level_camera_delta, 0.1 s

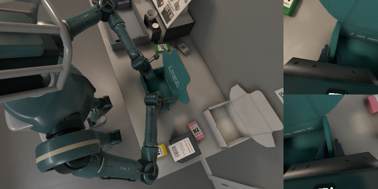R 199 855 264, 50 85 18, 34 0 -94, 26. L 129 856 459, 48 86 19, 35 1 -94, 19. Base. Camera 1682, 6 94 35, 100 -7 0

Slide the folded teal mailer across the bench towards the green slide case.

R499481500500500500504 L498481499501499499511 B500500500
